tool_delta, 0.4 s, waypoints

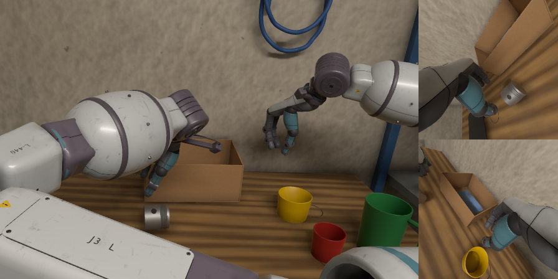R 224 349 909, 1 100 0, -54 1 84, 26, tips 21 35 153, 30 81 155, 6 82 154. L -124 424 790, -39 92 -8, 15 -2 -99, 67, tips 21 -15 153, 30 -102 155, 6 -102 154. Camera 1447, 2 35 93, 100 -7 0

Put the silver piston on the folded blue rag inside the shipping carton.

R500500500500500500501t500500500 L547502527496445494524t500512500i500489500m500489500
